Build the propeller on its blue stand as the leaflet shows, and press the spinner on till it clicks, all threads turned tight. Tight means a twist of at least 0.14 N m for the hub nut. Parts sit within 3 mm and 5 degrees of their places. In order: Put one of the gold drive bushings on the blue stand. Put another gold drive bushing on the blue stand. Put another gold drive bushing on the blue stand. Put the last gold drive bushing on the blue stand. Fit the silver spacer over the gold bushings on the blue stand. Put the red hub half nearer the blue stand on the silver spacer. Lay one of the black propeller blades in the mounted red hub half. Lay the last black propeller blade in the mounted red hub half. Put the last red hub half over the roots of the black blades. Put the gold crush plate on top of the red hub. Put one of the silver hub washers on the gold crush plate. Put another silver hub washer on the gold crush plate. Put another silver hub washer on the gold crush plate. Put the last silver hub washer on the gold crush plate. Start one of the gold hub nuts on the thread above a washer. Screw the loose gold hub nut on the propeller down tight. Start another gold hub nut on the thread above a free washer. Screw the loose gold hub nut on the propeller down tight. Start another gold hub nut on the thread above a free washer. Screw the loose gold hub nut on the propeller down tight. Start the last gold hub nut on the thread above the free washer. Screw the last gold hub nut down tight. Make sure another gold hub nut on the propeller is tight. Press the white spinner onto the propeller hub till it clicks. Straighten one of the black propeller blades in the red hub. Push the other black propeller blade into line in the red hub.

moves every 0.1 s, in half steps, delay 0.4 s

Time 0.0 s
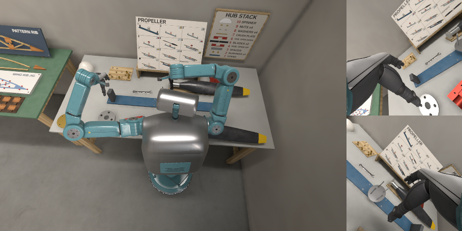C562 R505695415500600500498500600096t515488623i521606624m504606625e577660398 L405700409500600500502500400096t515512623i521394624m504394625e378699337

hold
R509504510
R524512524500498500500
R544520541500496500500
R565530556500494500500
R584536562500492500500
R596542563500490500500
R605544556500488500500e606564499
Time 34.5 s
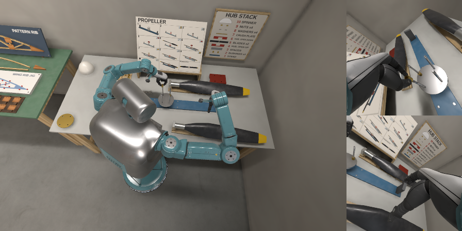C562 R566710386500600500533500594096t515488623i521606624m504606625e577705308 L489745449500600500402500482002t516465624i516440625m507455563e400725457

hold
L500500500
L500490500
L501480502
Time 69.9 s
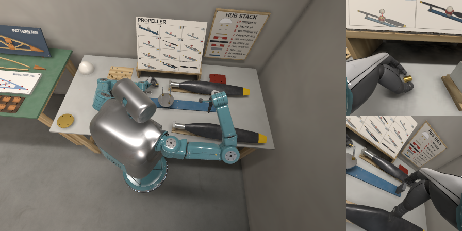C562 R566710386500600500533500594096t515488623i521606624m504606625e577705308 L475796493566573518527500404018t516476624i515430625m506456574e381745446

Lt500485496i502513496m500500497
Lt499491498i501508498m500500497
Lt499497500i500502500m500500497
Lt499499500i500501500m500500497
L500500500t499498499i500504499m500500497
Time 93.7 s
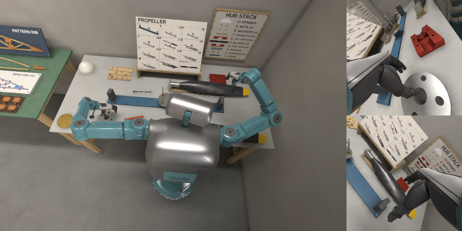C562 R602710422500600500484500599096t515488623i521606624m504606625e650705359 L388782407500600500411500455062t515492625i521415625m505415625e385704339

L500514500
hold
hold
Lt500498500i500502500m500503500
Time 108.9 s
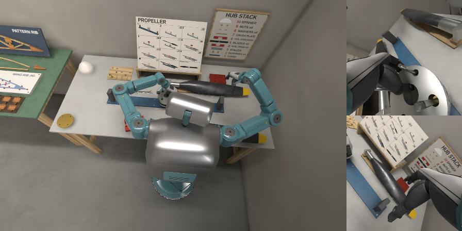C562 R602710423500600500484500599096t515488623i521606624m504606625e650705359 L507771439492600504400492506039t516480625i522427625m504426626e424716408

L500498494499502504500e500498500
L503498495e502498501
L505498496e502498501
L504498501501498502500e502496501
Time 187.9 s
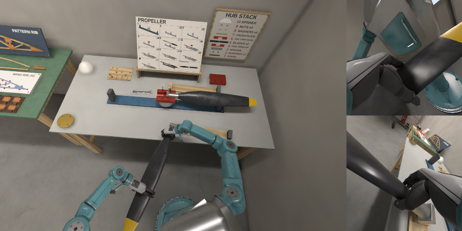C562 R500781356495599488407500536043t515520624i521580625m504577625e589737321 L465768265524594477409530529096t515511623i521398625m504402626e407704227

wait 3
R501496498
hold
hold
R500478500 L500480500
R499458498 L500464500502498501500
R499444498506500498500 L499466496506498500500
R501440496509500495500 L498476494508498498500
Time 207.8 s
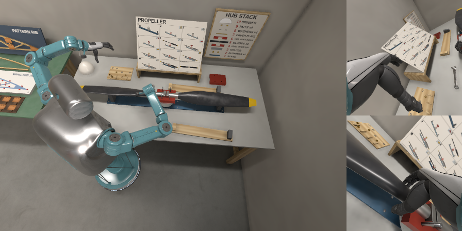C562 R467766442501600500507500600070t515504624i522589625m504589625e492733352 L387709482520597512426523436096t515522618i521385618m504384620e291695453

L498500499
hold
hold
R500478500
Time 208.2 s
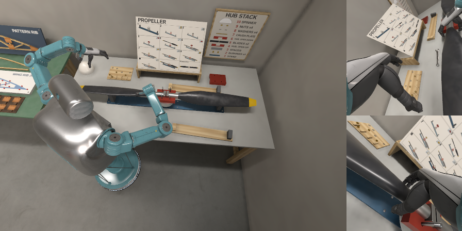C562 R467766442501600500507500600070t515504624i522589625m504589625e492733352 L376716474501600501423501436096t515522618i521385618m504384620e290696452

R500454500
R498434501
R498426501
R500418500e507454515
R500418500e506452513
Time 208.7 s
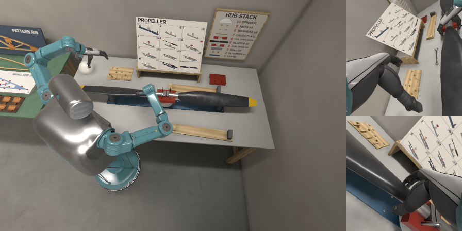C562 R467764442501600500508500600070t515504624i522589625m504589625e493732352 L376716474500600500423500436096t515522618i521385618m504384620e290696452

R502430499
R500450500 L500500500
R500472500501500502500
hold
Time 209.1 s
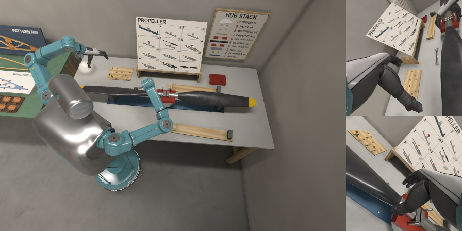C562 R466748442501600500507499600070t515504624i522589625m504589625e494725355 L376716474500600501423500436096t515522618i521385618m504384620e290696452

hold
hold
hold
hold
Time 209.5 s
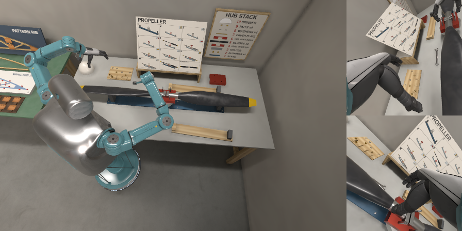C562 R467737442500600501507499600070t515504624i522589625m504589625e494718357 L376716474500600500423500436096t515522618i521385618m504384620e290696452

R501502502
hold
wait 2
B500498501
B501493505
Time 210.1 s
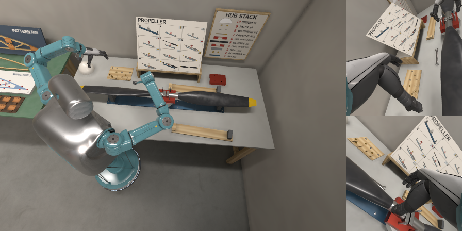C562 R467737442500600501508499600070t515504624i522589625m504589625e494718357 L376716474500600501423500436096t515522618i521385618m504384620e290696452

B502486510
B503479515
B504472520
B506466526
B507460530
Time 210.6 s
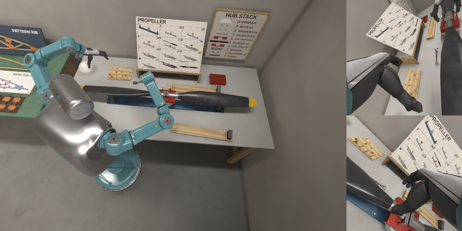C562 R467737442500600501506499600070t515504624i522589625m504589625e495719358 L376716473500600500424501435096t515522618i521385618m504384620e290696451

B508455534
B509449538
B510445541
B511441544
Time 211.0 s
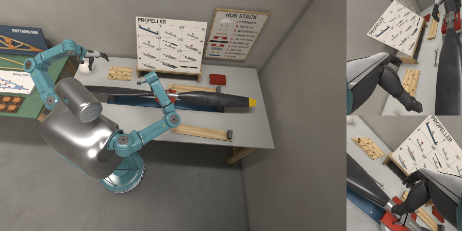C562 R472737443500600501500499600070t515504624i522589625m504589625e504718360 L379716467500600501428501430096t515522618i521385618m504384620e294696440

B512438546
B512435549
B512433550
B513431551
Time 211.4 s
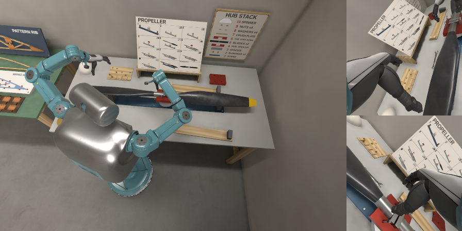C562 R481737445500600501487499599070t515504624i522589625m504589625e522718366 L385716458500600501437501422096t515522618i521385618m504384620e304696422

B513431551
R501502502 B513432551
B513433551
B513434550
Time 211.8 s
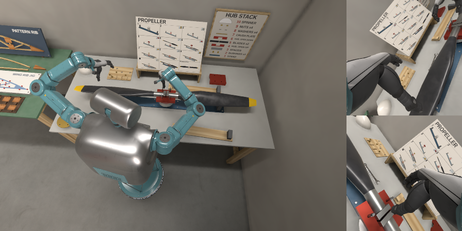C562 R491737449500600501472499596070t515504624i522589625m504589625e543718377 L394716447500600501450501413096t515522618i521385618m504384620e319696400

B512436547
B511439545
B510443543
B510448539
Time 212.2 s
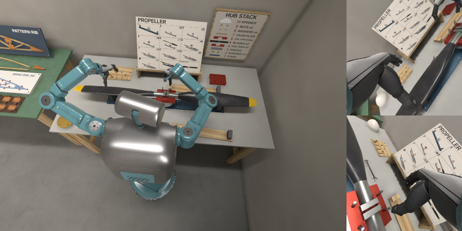C562 R500737455500600501457499590070t515504624i522589625m504589625e563719393 L406716438500600501464501407096t515522618i521385618m504384620e339696379

B509453535
B507458531
B506463527
B505469523
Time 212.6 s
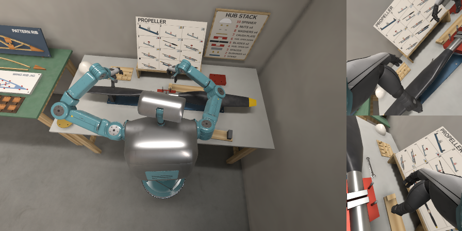C562 R508737461500600500445499584070t515504624i522589625m504589625e579719409 L417716431500600501478501403096t515522618i521385618m504384620e359696363

B504476518
B502484513
B501491507
hold
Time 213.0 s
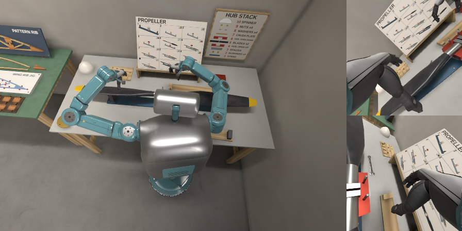C562 R513737466499600500438499578070t515504624i522589625m504589625e589719421 L425716428500600501487501401096t515522618i521385618m504384620e375696354

hold
R519500507500502500500t500499500i500501500m500501500
R544498516500504500500t500494500i500507500m500507500
R573496526500508500500t500488500i500512500m500513500
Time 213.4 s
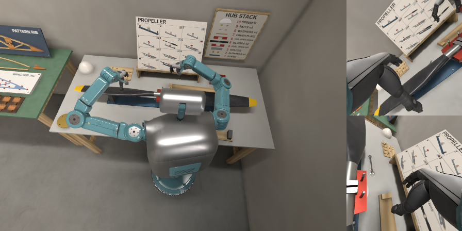C562 R514737468499600500435499576070t515504624i522589625m504589625e593719427 L427716427500600500490500400096t515522618i521385618m504384620e382696351

R591496533501512502500t501484498i499511499m500516499
R603496536501516502500t501483495i500516495m500517496
R607498537502518499500t500484493i500517492m501516493
R608500538502520499500t500487493i500514492m501513493
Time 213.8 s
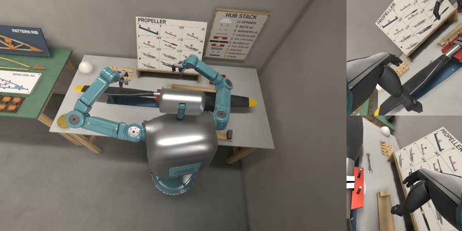C562 R520737470499600500437499578078t515500624i522594626m504593626e596719426 L427716427500600500490500400096t515522618i521385618m504384620e381696351

R608502538502520499500t499493495
R608504538502522499500i500503498m500503498e549492468
R608506538502524501500t500499499
R608510538502526501500
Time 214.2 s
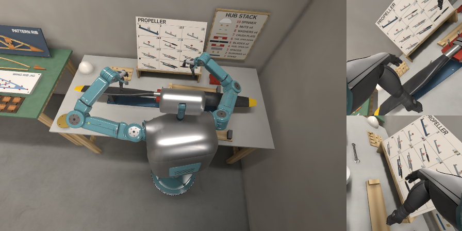C562 R543736478499600502447498585096t515480619i521613620m504614621e609719420 L427716427500600500490500400096t515522618i521385618m504384620e381696351

R605514537502526499500
R605518537502524499500
R605524537502524499500
R603532536502526499500
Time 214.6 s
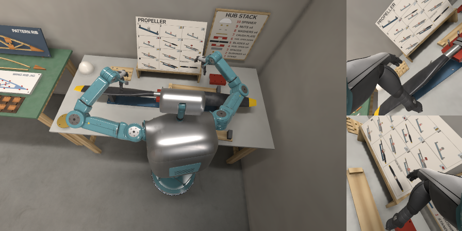C562 R563737486498600503460497591096t515476616i521618616m504619617e619718414 L427716427500600501490500400096t515522618i521385618m504384620e382696351

R600540534502524499500
R596550534502522499500
R589564532504522499500e506510492
R575578527504520499500
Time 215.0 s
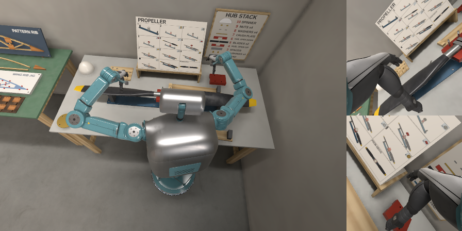C562 R589742495499600504480496598096t515475616i521618616m504619617e625718409 L427716427500600500490500400096t515522618i521385618m504384620e382696351

R561588523502518499500
R543596516502516499500
R528596510502514499500
R514578504502508499500
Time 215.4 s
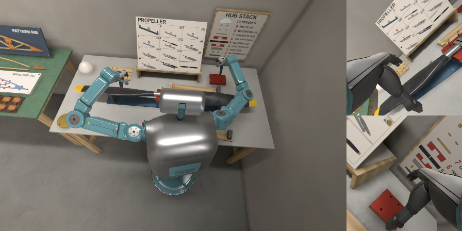C562 R609754503500600506496494600096t515475616i521618616m504619617e627720407 L427716427500600501490500400096t515522618i521385618m504384620e382696351

R502554501502504499500
R500528500
hold
hold
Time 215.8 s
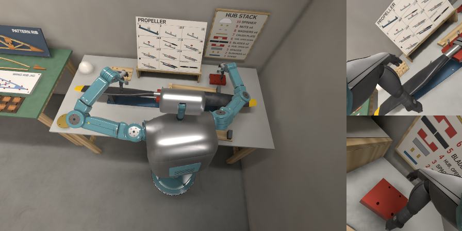C562 R618774506500600506507494600096t515475616i521618616m504619617e625726406 L427716427500600500490500400096t515522618i521385618m504384620e382696351

hold
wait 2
R499498502
hold
hold
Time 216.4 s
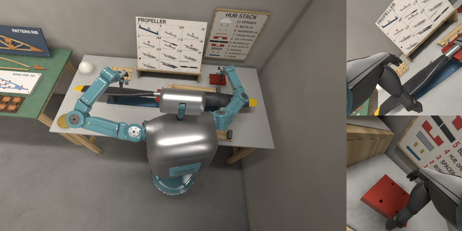C562 R618779506500600507508493599096t515475616i521618616m504619617e624729406 L427716427500600500490500400096t515522618i521385618m504384620e382696351

hold
R499522498
R499544498
R499558498499500498500
R499558498
R498546499
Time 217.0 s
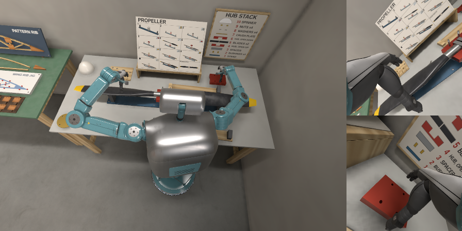C562 R618779506500600507508493599096t515475616i521618616m504619617e624729406 L427716427500600500490500400096t515522618i521385618m504384620e382696351

R500532500
R500516500
hold
hold
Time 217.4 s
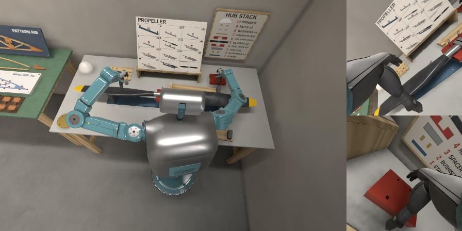C562 R617790506501600507508493599096t515475616i521618616m504619617e621734407 L427716427500600500490500400096t515522618i521385618m504384620e382696351

R502500499
Rt500502501i500497502m500498502
Rt500505503i500495503m500495503
Ri500495503m500495503
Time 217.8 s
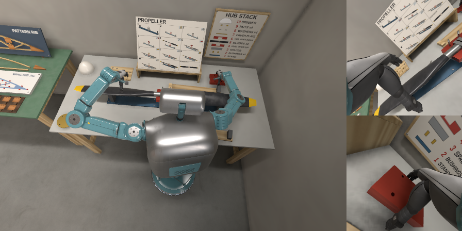C562 R617794506501600507508493599096t515475616i521618616m504619617e620735407 L427716427500600500490500400096t515522618i521385618m504384620e382696351

Ri500496503m500495503
Rt500502501i500501500m500496503
Rt500502501m500496503
Rt500502501m500495503
Rt500502501m500499500
Rt500504502
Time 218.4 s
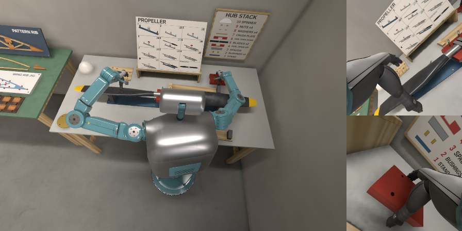C562 R617794506501600507508493599096t515480618i521614619m504614621e620735407 L427716427500600500490500400096t515522618i521385618m504384620e382696351

Rt500504502
Rt500503502
Rt500503502
hold
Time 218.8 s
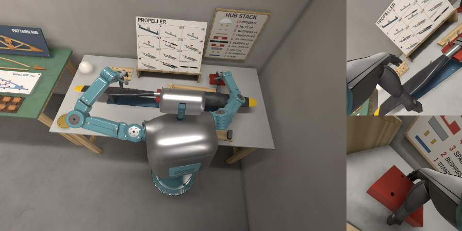C562 R617794506501600507508493599096t515483620i521615619m504611623e620735407 L427716427500600500490500400096t515522618i521385618m504384620e382696351

Rt500505502
Rt500505502
Rt500501500i500498501
Rt500513503i500489504m500494501
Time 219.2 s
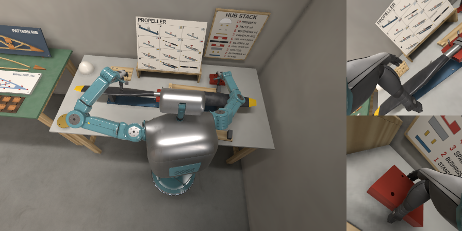C562 R617794506501600507508493599096t515486622i521615619m504612623e620735407 L427716427500600500490500400096t515522618i521385618m504384620e382696351

Rt501527504i499481506m500489502
Rt501537503i499475506m500485502
hold
Rm500485502
hold
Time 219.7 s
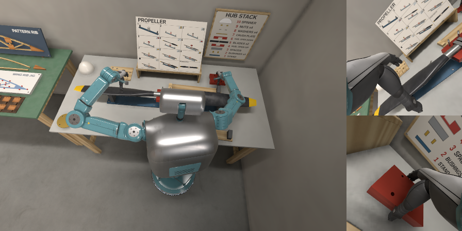C562 R617794506501600507508493599096t515491624i521614620m504611623e620735407 L427716427500600500490500400096t515522618i521385618m504384620e382696351

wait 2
R500480500
R500456500
R499422504e521466500
R499400502
R498380501
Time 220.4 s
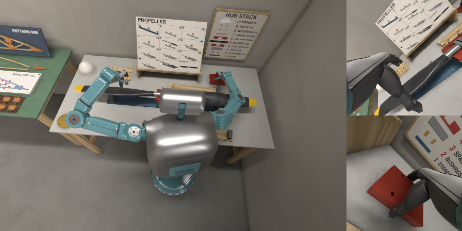C562 R617794505501600507508493599096t515494625i521612620m504610623e620735407 L427716427500600500490500400096t515522618i521385618m504384620e382696351

R498374501
R500370500
R499374498
R498378501t499533502m500484502
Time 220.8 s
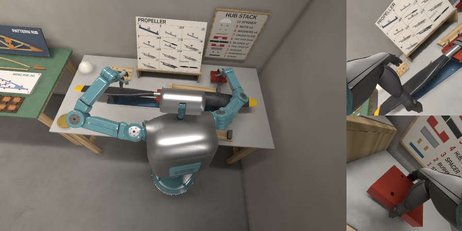C562 R618781506501600507508493599096t515495625i521612620m504610623e624730406 L427716427500600500490500400096t515522618i521385618m504384620e382696351

R498388501
R498410499
R499436498500500500500
R499466498
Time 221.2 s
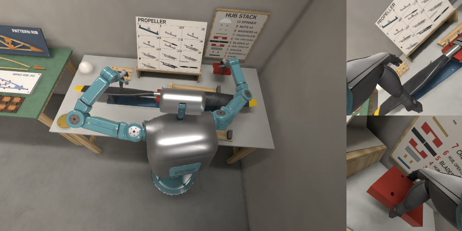C562 R618759506501600507508493599096t515495625i521612620m504610623e626721407 L427716427500600500490500400096t515522618i521385618m504384620e382696351

R498484501
hold
hold
hold
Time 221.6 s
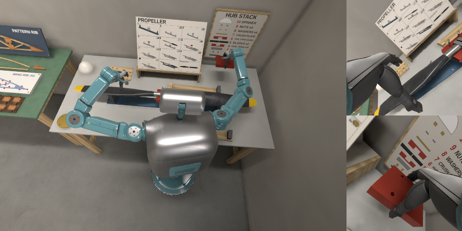C562 R618738506501600506508493599096t515494625i521612620m504610623e624714410 L427716427500600500490500400096t515522618i521385618m504384620e382696351

B499504499
B497513495
B494523491
B491533488
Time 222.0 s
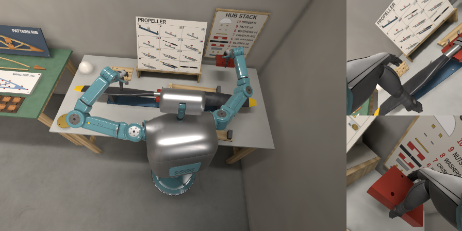C562 R617737506501600506508493599096t515494625i521612620m504610623e624714411 L427716427500600500490500400096t515522618i521385618m504384620e382696351

R496490495 B489541485
B488548482
B487554480
B486558479
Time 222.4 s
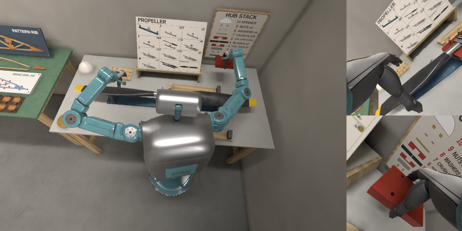C562 R614737501501600506510494599096t515495625i521612620m504610623e620714407 L423716426499600500488500401096t515522618i521385618m504384620e377696351

B485562477
B484564476
B484564476
B484563477
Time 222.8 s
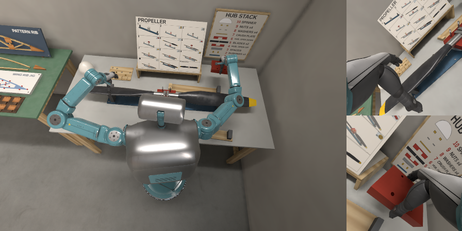C562 R603737486501600506516494598096t515495625i521612620m504610623e605714393 L407716422500600500483500402096t515522618i521385618m504384620e359696350

B485560478
B486557479
B488552480
R500494500 B489545483
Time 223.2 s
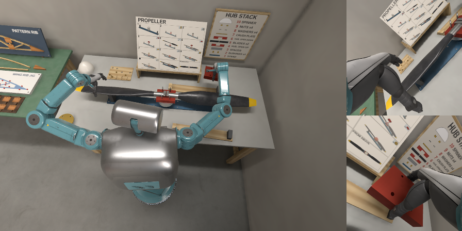C562 R587737468502600506523493597096t515494625i521612620m504610623e582714375 L387716419500600500475500403096t515522618i521385618m504384620e334696350

B490537486
B492529489
B495521492
Rt499532502i500477506m500483502 B497512496
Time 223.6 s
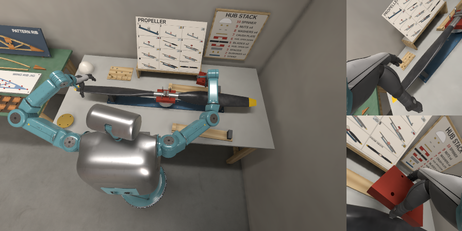C562 R572736454502600506529493595096t515494625i521612620m504610623e561714361 L370716417500600500469500405096t515522618i521385618m504384620e311696352

hold
hold
hold
hold
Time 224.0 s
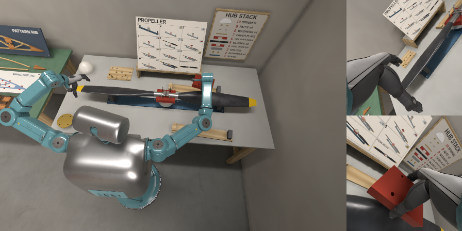C562 R565736447503600506532493594096t515494625i521612620m504610623e549714353 L362716417500600500466500406096t515522618i521385618m504384620e299696354

hold
hold
hold
R480496496500498500500
